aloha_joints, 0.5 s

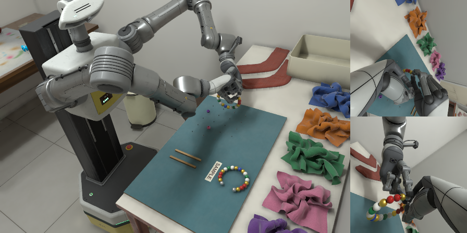R joints 119 34 -127 109 -15 -43 131, 650 132 121, 59 26 -76, 43 70 57, 0, tips 18 38 122, 19 63 123, 7 47 71, -11 45 62. L joints 92 82 -94 125 117 -17 115, 604 138 138, 1 -100 -7, -58 -6 81, 1, tips 17 -38 134, 17 -63 135, 7 -49 68, -11 -47 60. Torso joints 512. Camera 888 -717 786, -41 64 -65, 89 45 -11
[1.605, 1.440, -1.637, 2.187, 2.038, -0.297, 2.004, 0.01, 0.017, -0.038, 0.134, 0.017, -0.063, 0.135, 0.007, -0.049, 0.068, -0.011, -0.047, 0.060, 2.072, 0.592, -2.217, 1.899, -0.253, -0.749, 2.293, 0.00, 0.018, 0.038, 0.122, 0.019, 0.063, 0.123, 0.007, 0.047, 0.071, -0.011, 0.045, 0.062, 0.512]

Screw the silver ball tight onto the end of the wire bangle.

[1.605, 1.438, -1.640, 2.188, 2.035, -0.293, 2.006, 0.00, 0.024, -0.054, 0.129, 0.020, -0.046, 0.128, 0.007, -0.049, 0.068, -0.011, -0.047, 0.060, 2.032, 0.536, -2.153, 1.990, 0.027, -1.074, 2.385, 0.00, 0.018, 0.046, 0.120, 0.020, 0.057, 0.120, 0.007, 0.048, 0.069, -0.011, 0.047, 0.060, 0.513]
